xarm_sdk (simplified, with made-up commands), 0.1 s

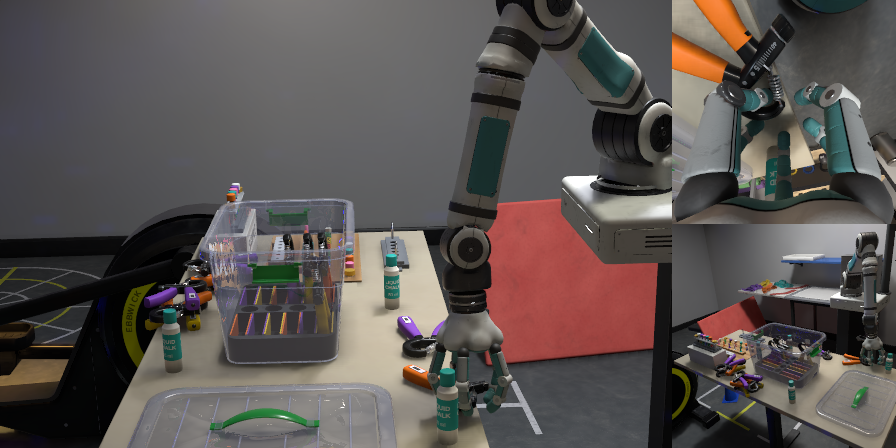R 382 283 23, -3 14 -99, -28 95 15, 52, tips 0 -34 147, 32 -10 147, 20 28 147, -20 27 147, -33 -11 147. Base. Camera 569 1751 718, 2 -97 -26, -100 -1 -3
arm.set_servo_cartesian([381.8, 282.7, 22.8, 171.6, 0.5, -163.9])
arm.set_gripper_position(280)
arm.move_thumb(0.0, -34.2, 146.9)
arm.move_index(31.7, -10.2, 146.8)
arm.move_middle(19.7, 27.8, 147.0)
arm.move_ring(-19.9, 27.2, 146.9)
arm.move_little(-32.9, -10.7, 146.5)
base.move(0.0, 0.0, 0.0)

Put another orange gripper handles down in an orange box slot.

arm.set_servo_cartesian([350.6, 270.3, 20.7, 174.5, 0.1, -149.4])
arm.move_thumb(0.0, -33.6, 146.7)
arm.move_index(32.6, -11.0, 146.2)
arm.move_middle(19.7, 27.9, 146.9)
arm.move_ring(-20.0, 27.3, 146.8)
arm.move_little(-33.0, -11.2, 146.7)
base.move(-0.1, 0.2, 0.0)
